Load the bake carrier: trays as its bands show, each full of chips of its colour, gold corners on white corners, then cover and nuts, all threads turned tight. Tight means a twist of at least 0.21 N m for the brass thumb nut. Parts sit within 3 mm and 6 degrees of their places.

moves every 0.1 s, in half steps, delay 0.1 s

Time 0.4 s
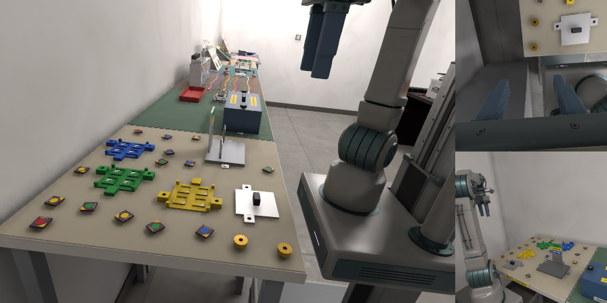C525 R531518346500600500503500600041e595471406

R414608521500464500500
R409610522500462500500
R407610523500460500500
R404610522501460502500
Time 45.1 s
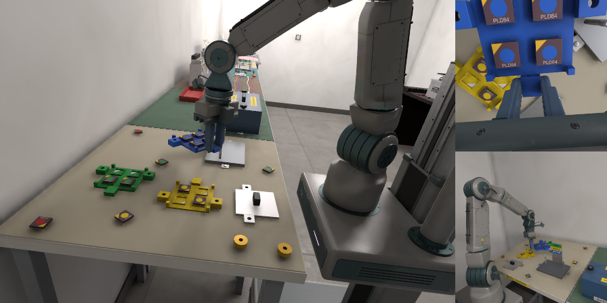C525 R504577412499600500564501577023e582472406

R600472562499456498500
R590480579500456500500
R573492596500458500500e569502541
R551506606502458499500e534502526
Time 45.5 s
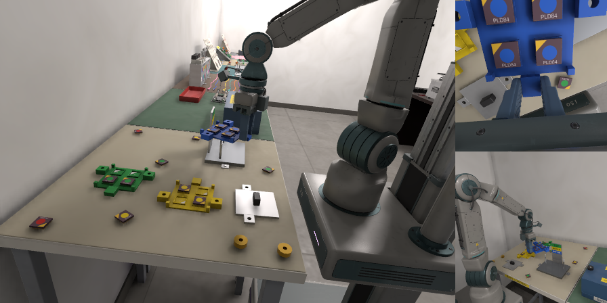C525 R523573426499600499537501593023e601471416

R524522612502460499500
R502534609502464499500
R487536590502474499500
R483532567502484501500
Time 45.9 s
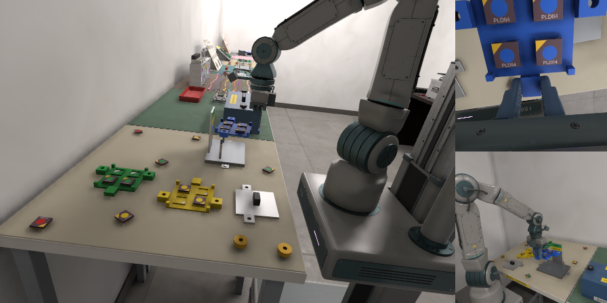C525 R527578447500600499511501599023e591471413

R487518537
hold
hold
hold
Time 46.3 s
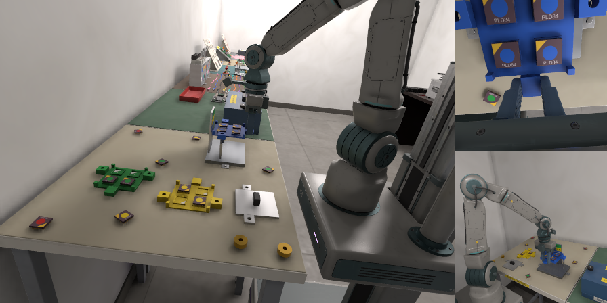C525 R525581453500600500506500600023e584472411

hold
R501500502
R501502504
R501504504
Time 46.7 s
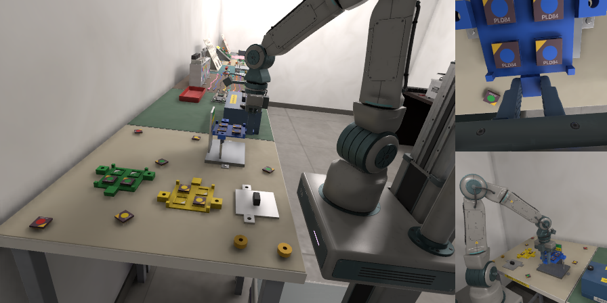C525 R525581453500600500507500600023e584472411

R501504502
R500508500
R500512500
R500516500
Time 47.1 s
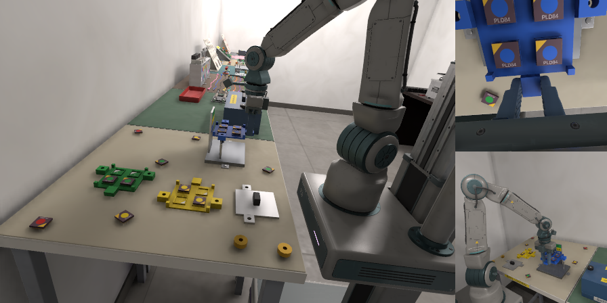C525 R525583454500600500507500600023e582472410

R500514500
R500508500
hold
hold
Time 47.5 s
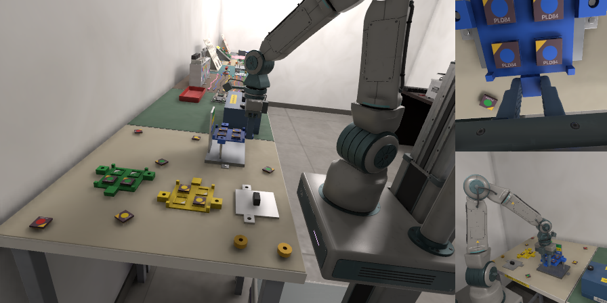C525 R525585454500600500507500600023e580473410

R498502501
R498506501
R500510500
R500510500
R500506500
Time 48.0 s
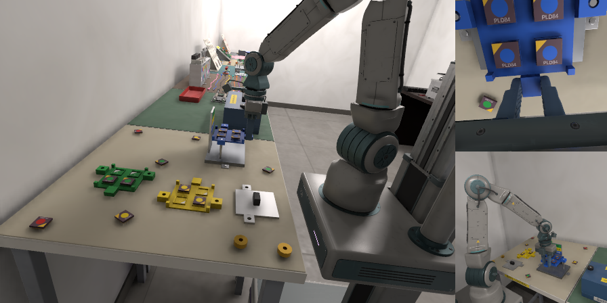C525 R525587454500600500506500600023e578473409

hold
hold
R502520499
R502542499
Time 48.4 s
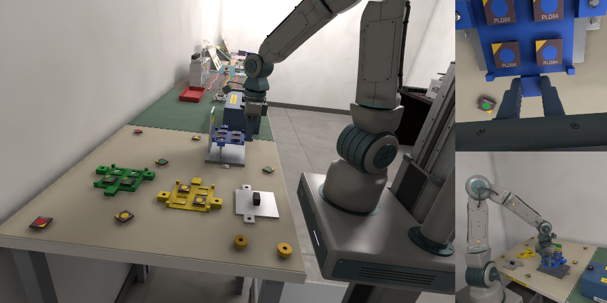C525 R525587454499600500506500600023e576473409

R500556500
R500552500
R500536500
R500518500501500502511
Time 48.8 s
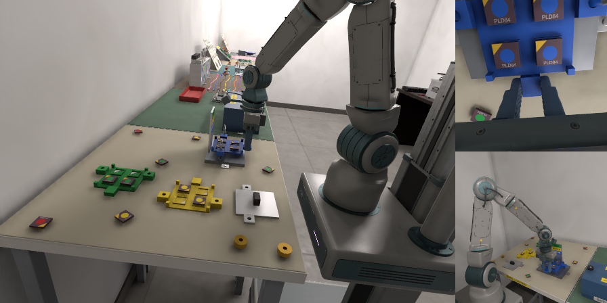C525 R525597453500600500506500600023e568476408

hold
hold
R500500500
hold
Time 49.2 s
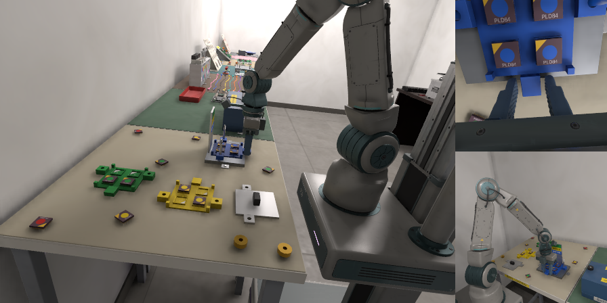C525 R525599454499600500506500600034e566476408

hold
R500482500
R499460502500500500504
R495430520
R491408542
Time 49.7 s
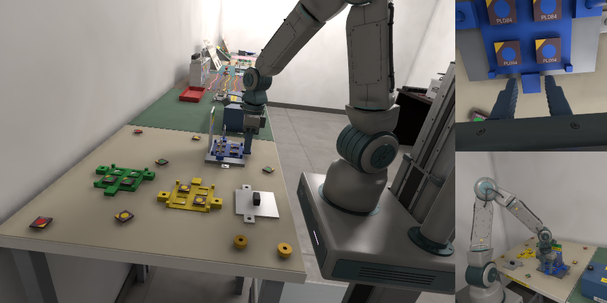C525 R525594454499600500506500600038e572474409

R479390560
R464386566e505500503
R440396570
R415418568
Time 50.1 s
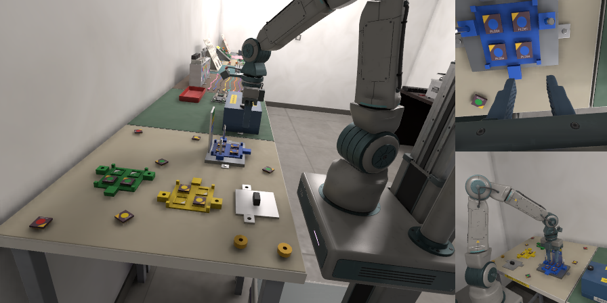C525 R520572465499600500507500600038e574474410

R392462562500504500500
R379508551
R382558538499506498500
R395592526
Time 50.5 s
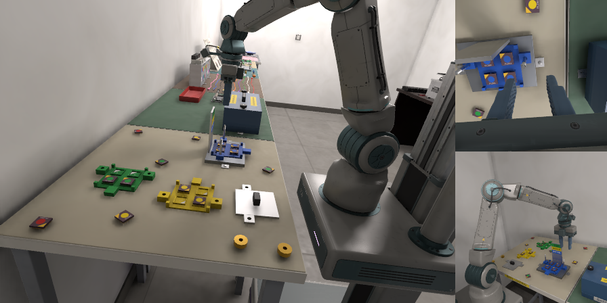C525 R499566476499600500508500600038e550484412

R415618517502506499500e396572520
R434624509e413570515
R454610506e435558513
R472586503e456542514
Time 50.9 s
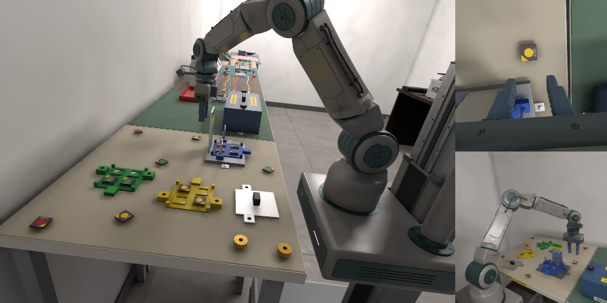C525 R483589479500600500512500599038e532498416

R488548501e477522508
hold
hold
R500500500
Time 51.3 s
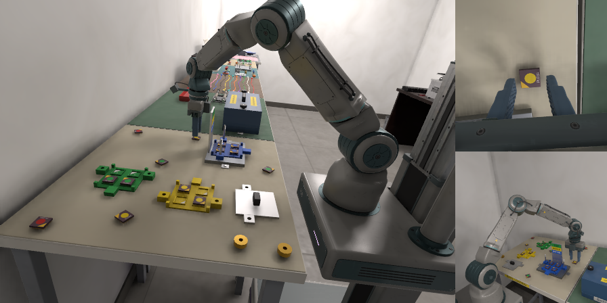C525 R480597479500600500512500599038e529500417

hold
R500508500
R499520498
R499526498
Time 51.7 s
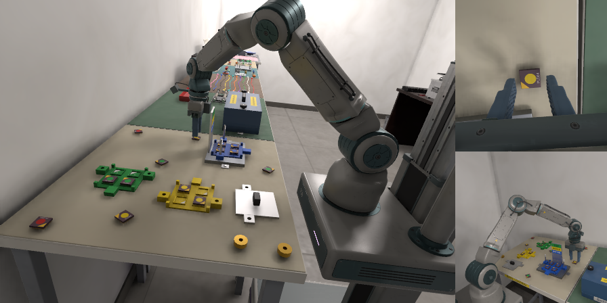C525 R480598479500600500512500599038e529500417

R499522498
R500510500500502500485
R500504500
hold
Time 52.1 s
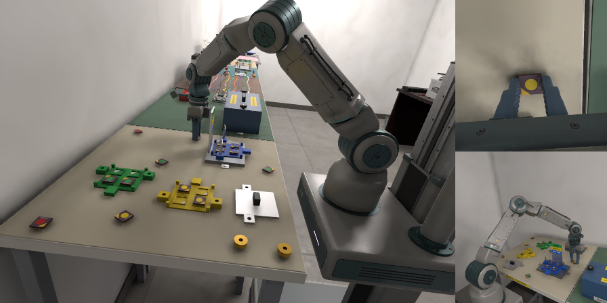C525 R480602479500600500512500599027e527502417

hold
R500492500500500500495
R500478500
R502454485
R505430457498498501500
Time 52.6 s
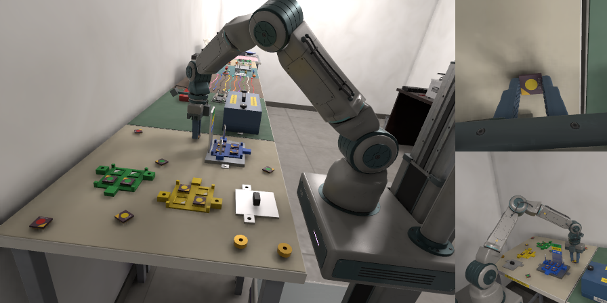C525 R480597478500600500512500599027e529500416

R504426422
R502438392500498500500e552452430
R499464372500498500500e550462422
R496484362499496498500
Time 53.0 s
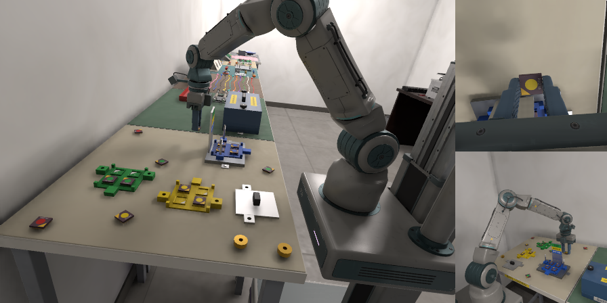C525 R481585459499600500511500599028e540490404

R496502360
R494512361499496498500
R496520360
R496524360e526494441
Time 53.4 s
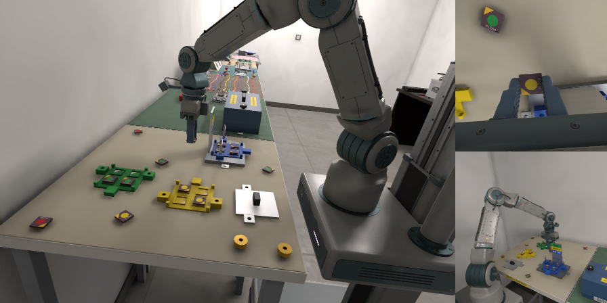C525 R480586434500600500509500600027e546487394

R496526362498498501500e521500440
R496526360
R499528364500498500500
R501526363
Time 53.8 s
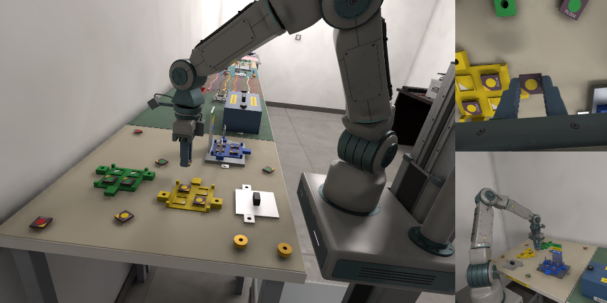C525 R480591406500600500508500600027e551487383

R502524377
R503518402e511510458
R500510440e507508471
R499504473e505504486
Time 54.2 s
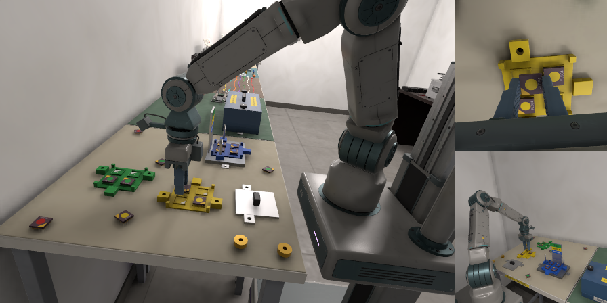C525 R481596382500600500507500600027e554489371

Re501500498
hold
hold
R501512502
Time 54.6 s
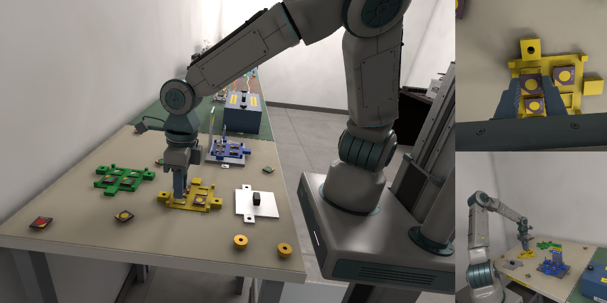C525 R481596381500600500507500600027e554489371

R501524502
R501524502
R500516500500498500510
R502508499500498500505
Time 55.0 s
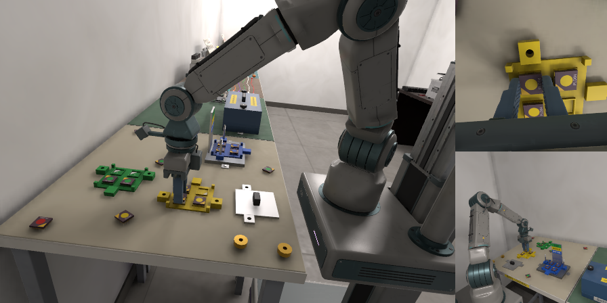C525 R481600382500600500507500600037e552491371

R500504500500500500500
R500500500
R500496500
R500484500
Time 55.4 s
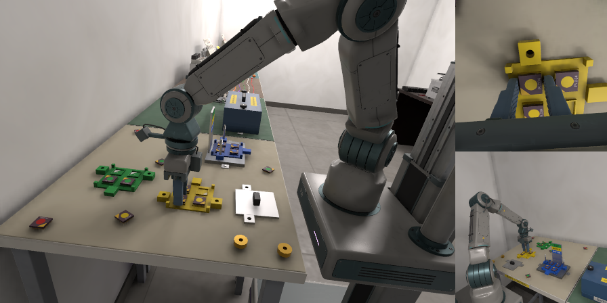C525 R481600382500600500507500600032e552491371

R495470497500504500506
R463462477500520500500
R427464451500538500500
R395482433500554500500e446566446
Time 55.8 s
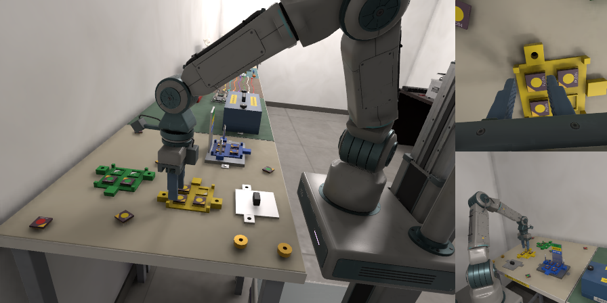C525 R477595379500600500516500599038e553491370

R388502429500560500500e434586445
R405520439500552500500e437584457
R430528455499538502500
R465520476499520502500
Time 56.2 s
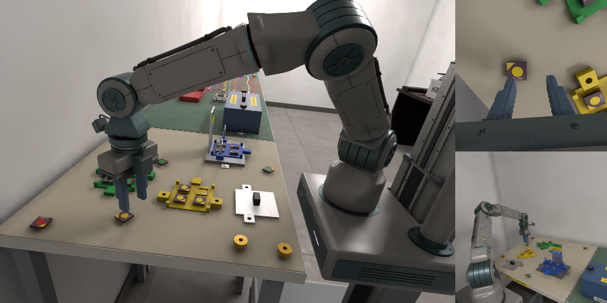C525 R458596365501600500550499587038e541506360

hold
hold
hold
hold
